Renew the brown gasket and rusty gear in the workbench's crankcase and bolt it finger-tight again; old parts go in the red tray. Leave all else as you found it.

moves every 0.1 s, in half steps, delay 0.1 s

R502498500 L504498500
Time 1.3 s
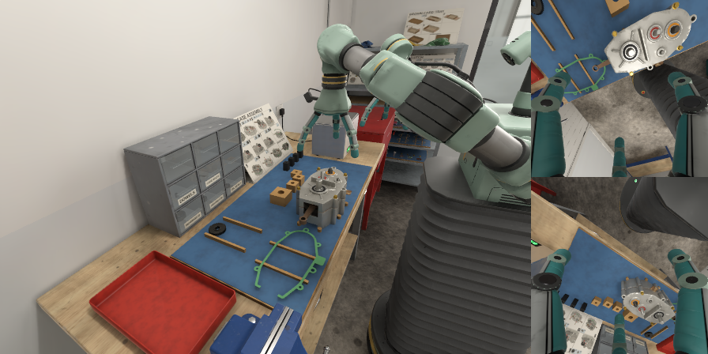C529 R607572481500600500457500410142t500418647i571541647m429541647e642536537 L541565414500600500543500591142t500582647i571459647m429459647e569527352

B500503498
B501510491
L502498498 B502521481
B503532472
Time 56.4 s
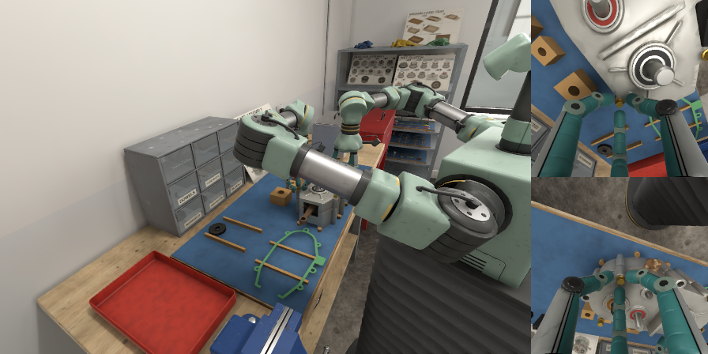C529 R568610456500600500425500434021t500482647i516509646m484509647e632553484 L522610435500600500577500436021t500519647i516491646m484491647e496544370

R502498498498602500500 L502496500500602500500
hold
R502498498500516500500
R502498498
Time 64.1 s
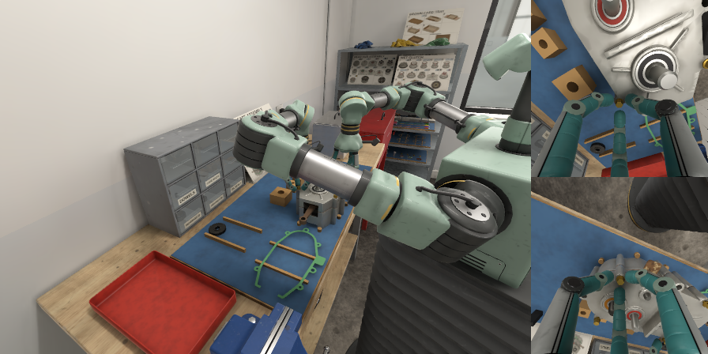C529 R568610456500600500431500428020t500482647i516509647m484509647e632552484 L523609435500600500583500444021t500518646i516491647m484491647e496545370

R502498498500636500500 L502498498500640500500
R502498498500598500500 L502498500500600500500
L502498500500552500500
R502498498500516500500 L502498500500516500500
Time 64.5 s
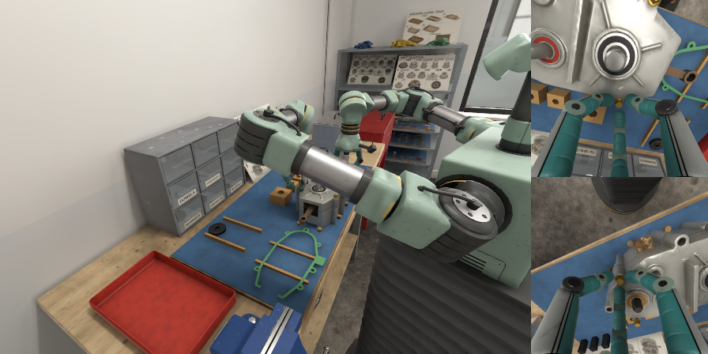C529 R568610456500600500400500492020t500482647i516509647m484509647e632556485 L522609435500600500523500403021t500518646i516491647m484491647e497542370

hold
hold
Rt500505500i496498500m504498500 Lt500496500i497502500m504502500
Rm505497500 Lt500495500i496503500
Rt500505500i495497500 Li496503500m505502500
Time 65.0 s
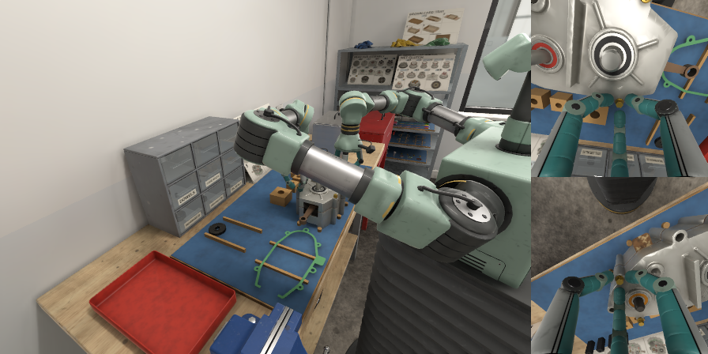C529 R568610456500600500400500495019t500483647i515509647m484509647e632557485 L522609435500600500520500402019t500517646i515491647m484491647e497542370

Rt500505500i495497500m505497500 Lt500495500i495503500m505502500
Rt500505500i495497500m505497500 Lt500495500i495502500m505502500
Rt500500499i499500500m505497500 Lt500495500i495502500m505503500
Rt500503498i497498498m503499498 L502498498t500499499i498501499m501501499
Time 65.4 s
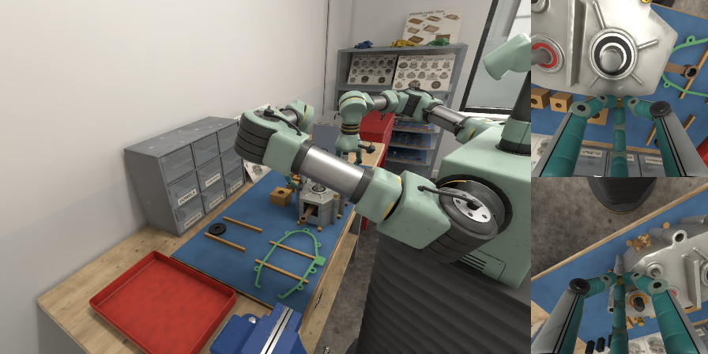C529 R568609456500600500400500495008t500488648i511506647m490506647e632557485 L523609435500600500520500402008t500512647i511494647m490494647e497542370

Rt500506497i493495496m507496496 Lt500496498i494504497m505504497
R502500498500492500500m506497496 L502498498500492500500t500495497i493504496m506504496
R502498498500452500500t500505498i495496497m504498497 L502498498500450500500
R502498500500406500500 L502498498500404500500
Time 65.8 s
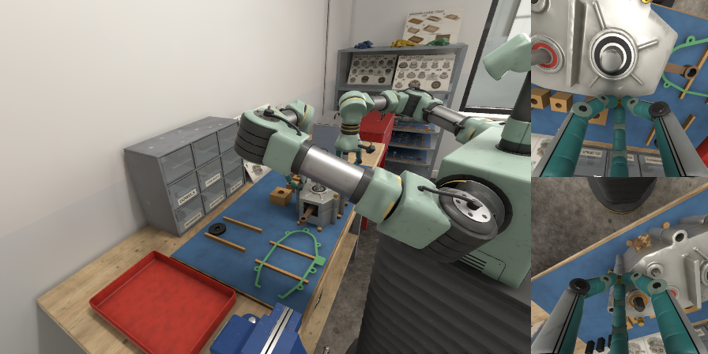C529 R568610456500600500400500494006t500488647i510506647m491505647e632557485 L523609435500600500521500402006t500511647i510494647m490494647e497542370

R502498500500370500500 L502498498500368500500
R502498500500358502500 L502496498500354500500e494522504
R502498500500354502500i495496497m505497498 L502496498500350502500
R502498500500354502500t500505498i494495497 L502498498500350500500
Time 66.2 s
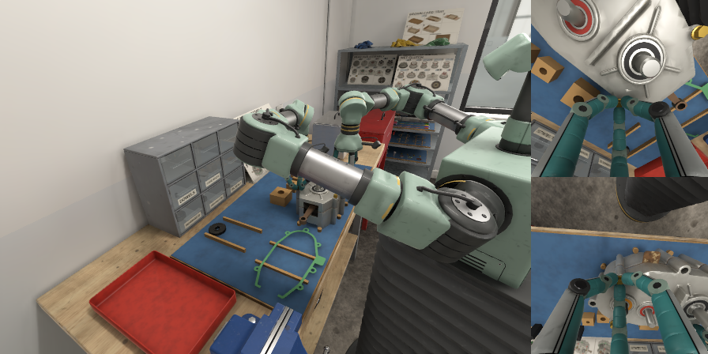C529 R568610456500600500423500436007t500489647i510506647m491506646e632553484 L523609435500600500576500435006t500511647i510494647m491494647e496544370

R502498500502354500500m505496497 L502496498500350500500
R502498500502354500500m506496497 L502496498500350500500
R502498498502354500500 L502496498500350500500
R504498500500354500500 L502498498500350500500
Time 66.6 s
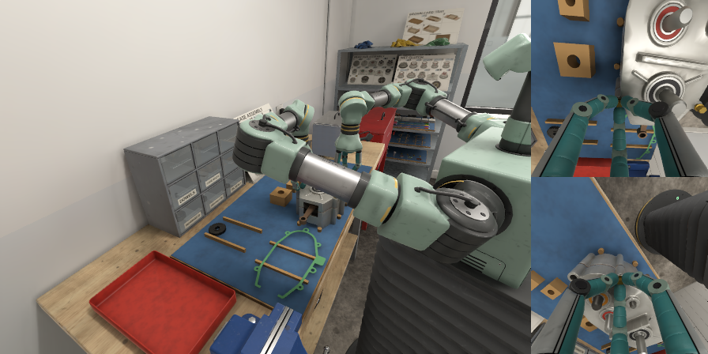C529 R568610456500600500499500400006t500490646i510507647m491506647e633549483 L523609435500600500598500517006t500511647i510495647m491494647e495547370

R504498500500354502500 L502498498500350500500
R504498500500354502500 L502498498500352500500
R502498500500354502500 L502496498500352500500
R502498500500354500500 L502496498498352500500e496530508
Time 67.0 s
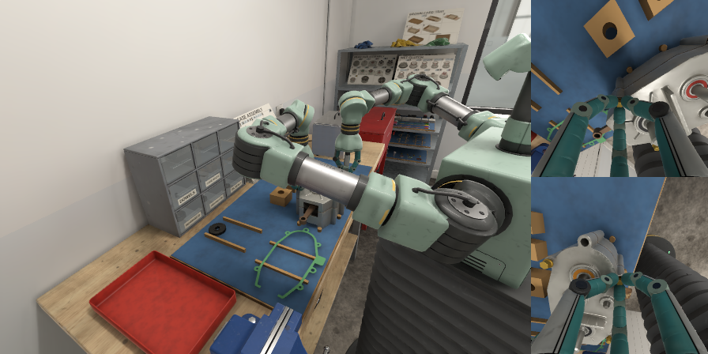C529 R568609456500600500582500443006t500489647i509506647m490506647e633545482 L523609435500600501539499592006t500511647i510495647m491495647e494551370

R502498500500354500500 L502498498498350500500
R502498500502354500500 L502498498498350500500
R502498500502354502500 L502498498500350502500
R502500500500354502500 L502498498500350502500
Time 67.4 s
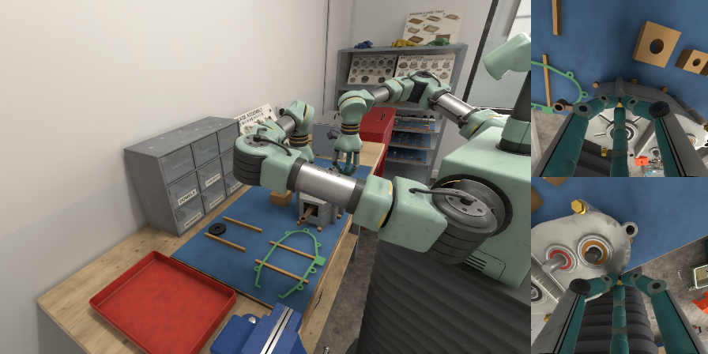C529 R568609456500600499599500514006t500489647i509506647m490505647e633542481 L523609435500600500464500593006t500511647i509495647m490495647e493555371

R502500500500354500500 L502498498500350500500
R502498500500354500500 L502498498500350500500i495504497
R502498500502354502500 L500498498500352500500
R502498500500354502500 L502498498500352500500
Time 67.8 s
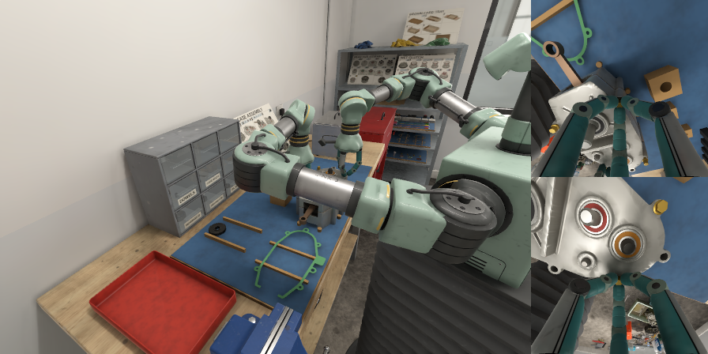C529 R568609456500600500544500590006t500488647i509505647m490505647e633539480 L523609435500600501402500520006t500511647i509495647m490494647e493561372

R502500500500354500500 L502498498500350500500
R502500500500354500500 L502498498500350500500
R502500500500354500500 L500498498500350500500e503542514
R502498500500354502500 L500498498500352500500
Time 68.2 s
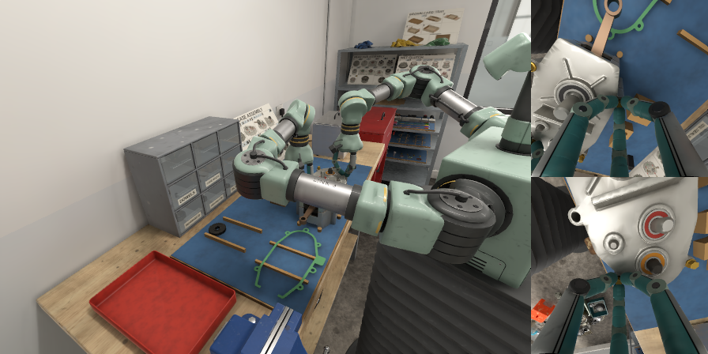C529 R568609456500600500471500596006t500488647i510505647m491505647e633538480 L523609435500600501416500446006t500511647i509495647m490494647e493565373

R502500500500354502500 L502498498500350500500
R502500500502362502500 L502498498500358500500
R502500500502402500500i494498497 L502498498500400500500
L502498498500448500500
